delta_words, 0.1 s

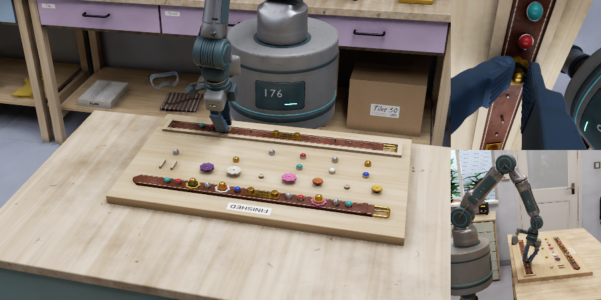R -29 836 1538, 9 95 31, 26 -32 91, 14. Camera 888, -2 51 86, 100 3 0

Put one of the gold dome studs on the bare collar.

R right 0 open 3
